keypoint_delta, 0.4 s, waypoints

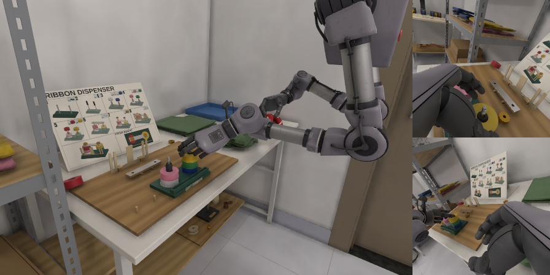R 279 262 993, -22 50 -84, -97 0 25, 29, tips 15 25 125, 22 69 126, 5 69 125, -13 70 122, -33 70 109. L -42 324 753, -53 68 50, 69 1 72, 67, tips 15 -6 124, 24 -87 126, 5 -88 126, -11 -41 62, -27 -38 56. Base. Camera 437, 1 35 94, 100 -3 0

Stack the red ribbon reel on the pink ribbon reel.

R500500500t500500500i500500500m500499500r500500500l500500500 L500459500503500503497500497t500500500i500500500m500500500r500500504l500500503 B500500500
